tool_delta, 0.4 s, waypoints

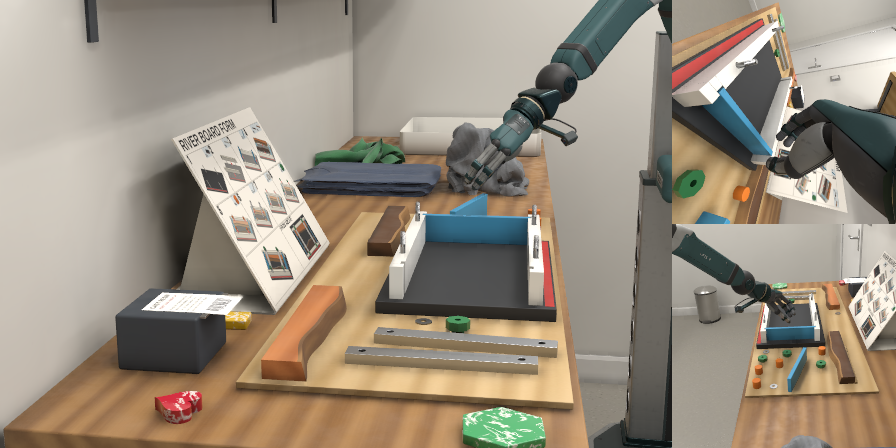R 254 322 1709, -56 81 16, -40 -10 -91, 29, tips 15 24 124, 21 69 126, 4 69 125. Base. Camera 462, 0 23 97, 100 1 0

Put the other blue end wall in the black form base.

R482455506506529549500t500499500m500500500 B500500500
